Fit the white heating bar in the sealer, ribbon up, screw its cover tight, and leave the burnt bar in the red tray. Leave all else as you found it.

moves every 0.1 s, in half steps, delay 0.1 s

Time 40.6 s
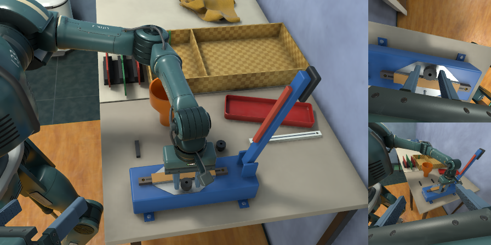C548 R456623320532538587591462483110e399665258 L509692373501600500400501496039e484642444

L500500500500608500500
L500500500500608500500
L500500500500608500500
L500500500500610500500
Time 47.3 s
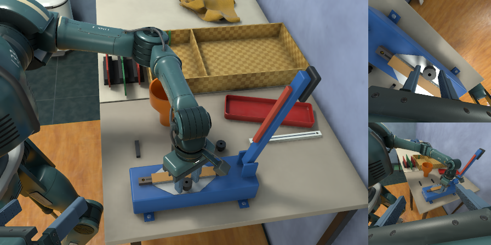C548 R456623320532538587591462483110e399665258 L509692373500600500416500446039e484643444

L500500500500608500500
L500500500500608500500
L500500500498608500500
L500500500498608500500
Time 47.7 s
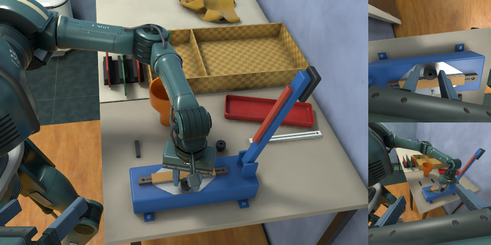C548 R456623320532538587591462483110e399665258 L509692373500600500403500526039e485641444

L500500500500610498500
L500500500500610498500
L500500500500608500500
L500500500500608500500
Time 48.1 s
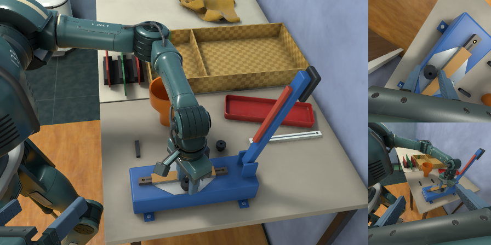C548 R456623320532538587591462483110e399665258 L509692373501600499454501589039e485639444

L500500500500608500500
L500500500500608500500
L500500500500608498500
L500500500500610498500
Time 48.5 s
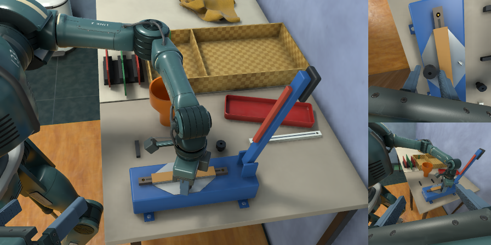C548 R456623320532538587591462483110e399665258 L509692373500600499534501594039e485638444

L500500500502602500478
L500500500502562500500
L500500498500522500500
hold
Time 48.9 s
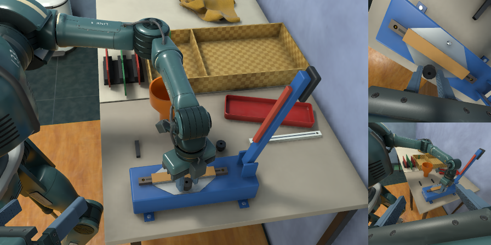C548 R456623320532538587591462483110e399665258 L509692373500600500586500551028e485637444

hold
hold
L502500500500454500500
L502500500500408500500
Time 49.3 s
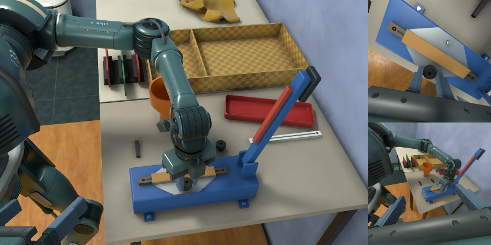C548 R455623320532538587591462483110e399665258 L509692373500600500584500554027e485637444

L502500500500392500500
L500498500500390500500
L500498500500388500500
L500498500500390500500e498514502
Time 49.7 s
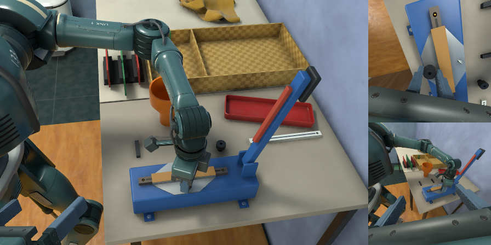C548 R456623320532538587591462483110e399665258 L509692373500600500519500598027e485638444

L500498498500392500500
L500498498500392500500
L500498498500390500500
L500498498500390500500
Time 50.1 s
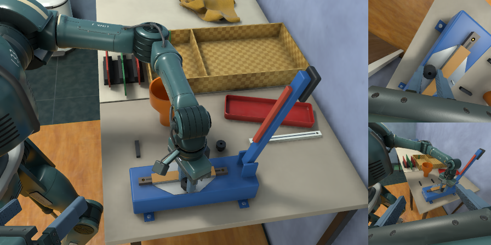C548 R456623320532538587591462483110e399665259 L509692373501600500440500580027e485640444

L500498498500392500500
L500498496500392500500
L502498496500392500500
L502496496498392500500
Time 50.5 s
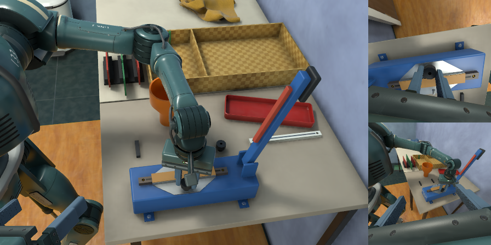C548 R455623320532538587591462483110e399665259 L509692373501600500400501510027e484641444

L502496496498390500500
L502496496500390500500
L504496496498392500500
L504496496498392500500
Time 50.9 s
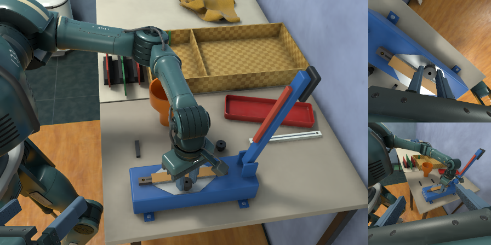C548 R455623320532538587591462483110e399665259 L509692373501600500426500433027e484643444

L504496496498390500500
L504496498498390500500
L504496498498390500500
L504496498500392500500
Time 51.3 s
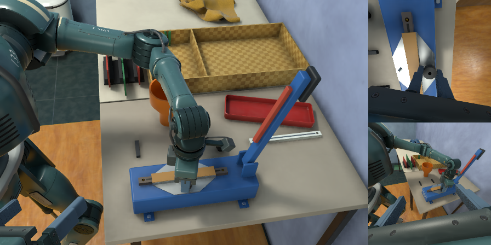C548 R455623320532538587591462483110e399665259 L509692373500600500499500400027e484645443

L504496498500392500500
L504498500500390500500e496518498
L504498500500390498500
L504500500500392498500
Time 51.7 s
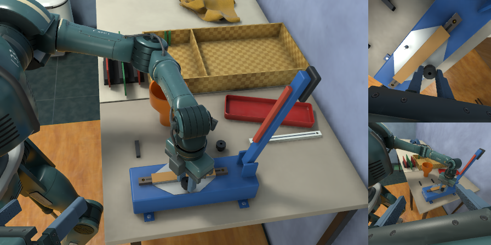C548 R455623320532538587591462483110e399665259 L509691373500600500574500432027e484647442

L502500500500392500500
L502500502500398500500
L502500502500436500500
hold
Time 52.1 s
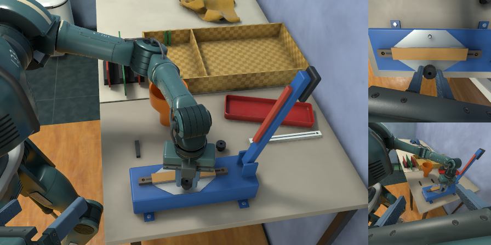C548 R456623320532538587591462483110e399665258 L509691373500600499600500502027e483650442

hold
hold
L502484500502504500500
L502470504502508498500
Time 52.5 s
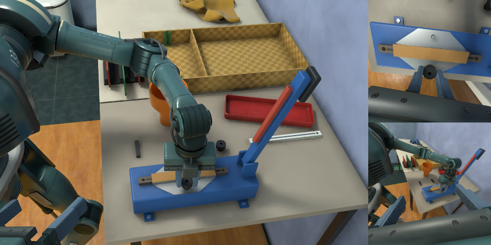C548 R455623320532538587591462483110e399665258 L509691373500600499600500505027e483651442

L505464516500516498500
L509470532500522500500e505474530
L516488555500522500500e502476552
L523506577500522500500e495490570
